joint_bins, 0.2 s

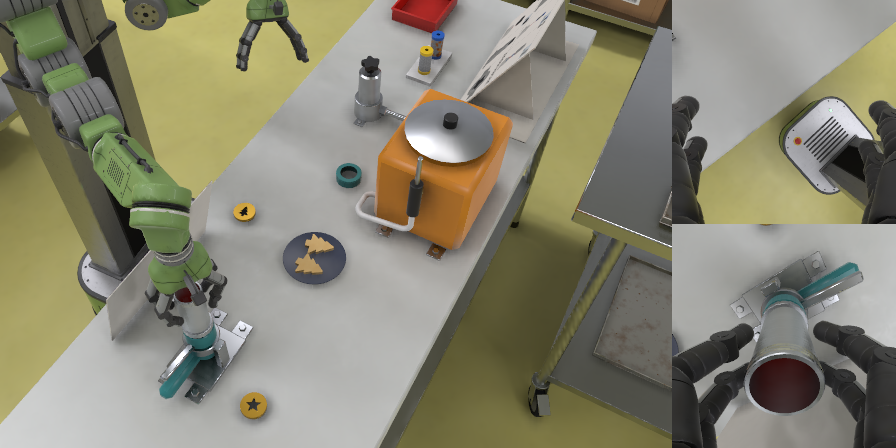R joints 30 21 67 19 51 -136 143, 546 -461 187, 0 0 -100, -53 -85 0, 46, tips 18 -31 147, 18 31 147, -18 31 147, -18 -31 147. L joints 29 -42 46 120 144 159 148, 335 196 138, 27 -40 -87, -67 -73 13, 126, tips 18 74 147, 18 -74 147, -18 -74 147, -18 74 147. Torso joints 772. Base. Camera 1018 -895 1187, -26 55 -80, 90 43 0

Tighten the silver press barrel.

128 129 119 140 134 120 54 92 128 128 128 128 128 128 128 128 128 128 128 128 128 128 128 128 128 128 128 255 128 128 128 128 128 128 128 128 128 128 128 128 128 128 128 128
